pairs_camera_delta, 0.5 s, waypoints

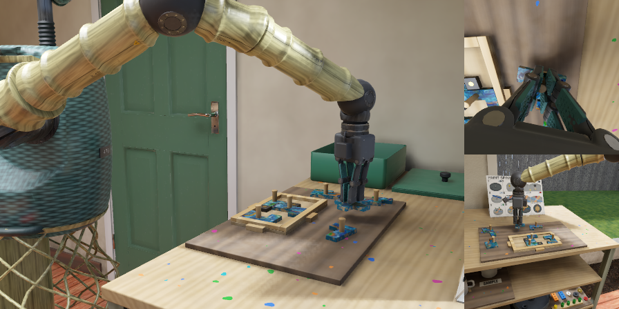R 290 95 1086, 1 98 18, 61 14 -78, 8. Base. Camera 370, -1 -98 -18

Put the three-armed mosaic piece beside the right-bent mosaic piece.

position x=-102 y=-27 z=+1 rotation rx=+0.3 ry=+38.5 rz=+7.6 grip=-8 | base forward=+0 left=+0 turn_left=+0.0
